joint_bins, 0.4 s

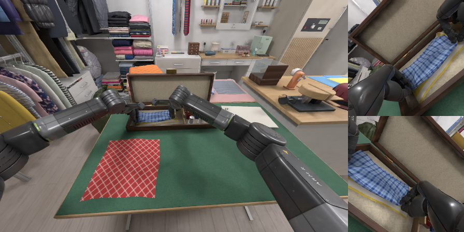R joints 87 13 -71 69 43 -72 48, 687 -24 840, 5 0 -100, 99 11 5, 0, tips 14 40 125, 24 48 125, 6 52 125, -10 43 56, -22 42 51. L joints 93 38 -84 85 56 -62 47, 667 183 838, 6 0 -100, -99 10 -6, 0, tips 15 -39 125, 23 -52 126, 2 -47 125, -10 -43 56, -22 -42 51. Torso joints 179. Base. Head -3 30. Camera 171 -4 1270, 77 -4 -64, -5 -100 1

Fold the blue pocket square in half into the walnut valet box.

128 128 128 129 127 128 129 1 128 128 128 128 128 128 128 128 128 128 128 128 128 128 128 128 128 128 128 128 128 128 0 128 128 128 128 128 128 128 128 128 128 128 128 128 128 128 128 128 128 128 128 128
